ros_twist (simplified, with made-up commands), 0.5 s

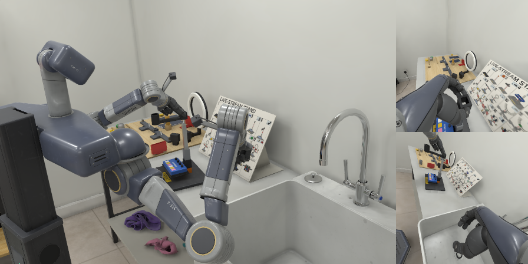R 346 -331 292, -8 16 -98, 91 42 0, 35, tips 15 22 125, 23 71 125, 7 72 125, -10 41 66, -22 39 59. L 641 171 296, 61 -28 -75, -42 -91 0, 25, tips 15 -27 124, 24 -67 125, 6 -68 125, -10 -43 56, -22 -42 51. Base. Camera -461 -1040 828, 65 67 -36, 69 -72 -8

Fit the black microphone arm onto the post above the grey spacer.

right_twist: {linear: {x: 0.000, y: 0.000, z: 0.000}, angular: {x: 0.00, y: 0.00, z: 0.00}}
right_gripper: {position: 0.036}
right_thumb: {thumb_x: 0.000, thumb_y: 0.000, thumb_z: 0.000}
right_index: {index_x: 0.000, index_y: 0.000, index_z: 0.000}
right_middle: {middle_x: 0.000, middle_y: 0.000, middle_z: 0.000}
right_ring: {ring_x: 0.000, ring_y: 0.000, ring_z: 0.000}
right_little: {little_x: 0.000, little_y: 0.000, little_z: 0.000}
left_twist: {linear: {x: 0.000, y: -0.001, z: -0.024}, angular: {x: 0.00, y: 0.00, z: 0.00}}
left_gripper: {position: 0.011}
left_thumb: {thumb_x: 0.000, thumb_y: 0.000, thumb_z: 0.000}
left_index: {index_x: 0.000, index_y: 0.000, index_z: 0.000}
left_middle: {middle_x: 0.000, middle_y: 0.000, middle_z: 0.000}
left_ring: {ring_x: 0.000, ring_y: 0.000, ring_z: 0.000}
left_little: {little_x: 0.000, little_y: 0.000, little_z: 0.000}
cmd_vel: {linear: {x: 0.000, y: 0.000}, angular: {z: 0.000}}
